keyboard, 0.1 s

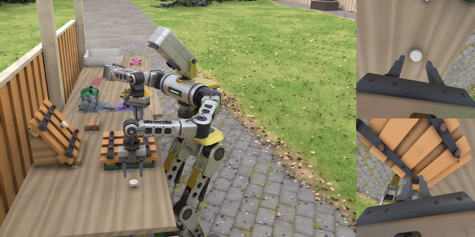R -195 649 1626, 0 100 0, -93 0 37, 18. L -182 751 1257, 0 100 0, 99 0 15, 55. Base. Camera 818, 0 37 93, 100 -1 0

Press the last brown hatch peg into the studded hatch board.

R> d9 f5 s9 x18
